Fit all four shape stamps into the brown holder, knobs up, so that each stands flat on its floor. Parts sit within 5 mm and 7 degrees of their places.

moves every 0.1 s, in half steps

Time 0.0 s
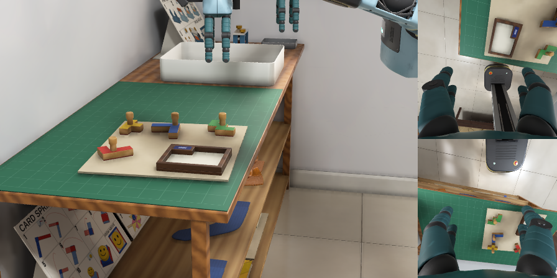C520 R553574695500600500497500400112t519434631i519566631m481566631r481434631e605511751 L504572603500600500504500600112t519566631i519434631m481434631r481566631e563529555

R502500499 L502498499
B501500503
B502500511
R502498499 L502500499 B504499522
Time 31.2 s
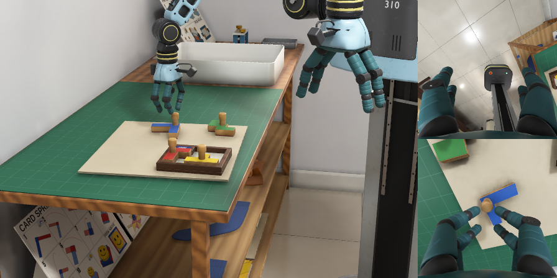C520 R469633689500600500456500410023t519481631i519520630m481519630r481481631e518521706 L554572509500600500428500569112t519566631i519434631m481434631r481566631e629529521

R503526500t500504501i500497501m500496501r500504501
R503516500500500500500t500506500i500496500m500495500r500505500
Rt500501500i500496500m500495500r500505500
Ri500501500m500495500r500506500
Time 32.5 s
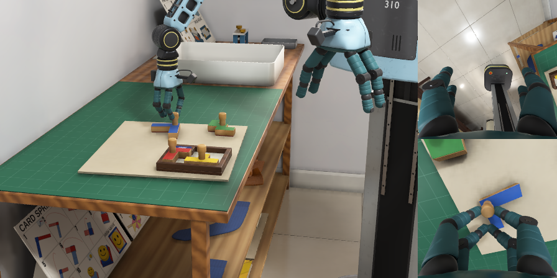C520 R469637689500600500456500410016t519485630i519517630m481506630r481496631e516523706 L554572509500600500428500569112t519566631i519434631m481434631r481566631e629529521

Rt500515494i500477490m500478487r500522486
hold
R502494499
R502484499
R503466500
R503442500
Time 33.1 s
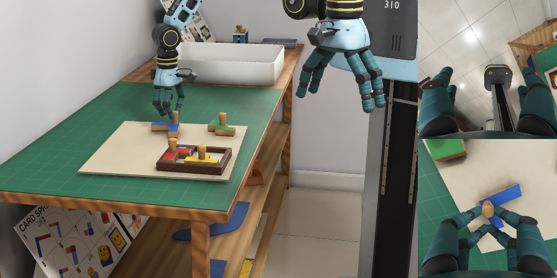C520 R469635689500600500456500410015t519485630i519517630m481506630r481496631e517522706 L554572509500600500428500569112t519566631i519434631m481434631r481566631e629529521

R503424500
R503414500e535454497
R503420500
R503438500
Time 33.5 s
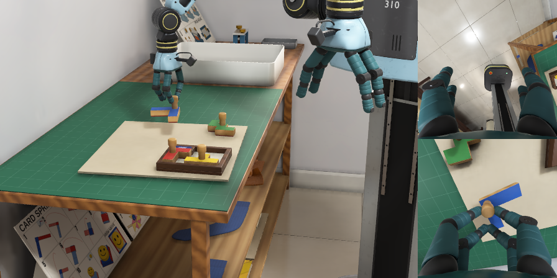C520 R469623689499600500456500410015t519485630i519517630m481506630r481496631e523515706 L555572509500600500428500569112t519566631i519434631m481434631r481566631e629529521

R503460500
R503478500
hold
hold
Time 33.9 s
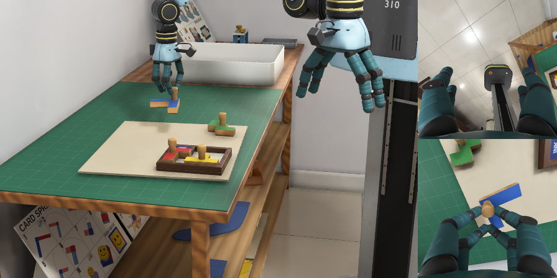C520 R469618689500600500456500410015t519485630i519517630m481506630r481496631e525513706 L554572509500600500428500569112t519566631i519434631m481434631r481566631e629529521

hold
R511496487500502500500
R519494471
R538494440500504500500
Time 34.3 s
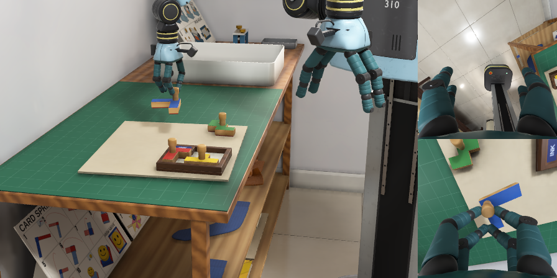C520 R470617686500600500455500411015t519485630i519517630m481506630r481496631e525512705 L554572509500600500428500569112t519566631i519434631m481434631r481566631e629529521

R555496413500508500500
R572498388498510501500e501480477
R581498371498514501500e497492485
R587498362497516502500e490504493
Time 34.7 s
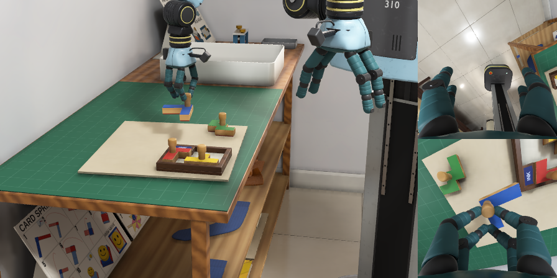C520 R481617669499600500450500414015t519485630i519517630m481506630r481496631e525509701 L555572509500600500428500569112t519566631i519434631m481434631r481566631e629529521

R590498359497516502500e477514492
R590498359496516501500e464520484
R585496363496514501500e453520470
R574496378496512501500e452516458
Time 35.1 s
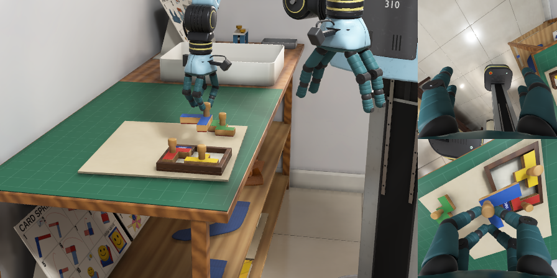C520 R494617646498600500443499418015t519485630i519517631m481506630r481496631e521510698 L554572509500600500428500569112t519566631i519434631m481434631r481566631e629529521

R562498402
R543508434497506500500i500476488
R527518463
R513538483
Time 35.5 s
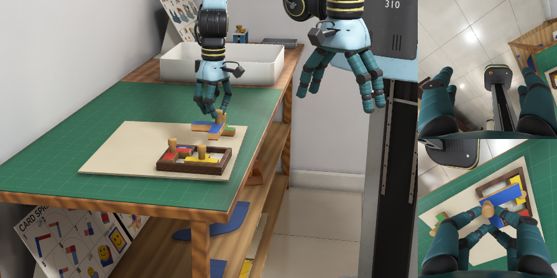C520 R501619636498600500440498420015t519485630i519517630m481506630r481496631e515512692 L555572509500600500428500569112t519566631i519434631m481434631r481566631e629529521

R505556494
R503556498
R503546500
R503528500
